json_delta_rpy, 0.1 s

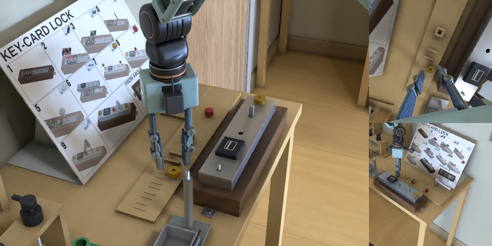R 489 -165 57, 0 0 -100, -90 -43 0, 40. Base. Camera 282 591 668, 19 -80 -56, -98 -21 -3

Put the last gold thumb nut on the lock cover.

{"arm": {"position": {"x": 0.0, "y": 0.0, "z": -5.9}}}
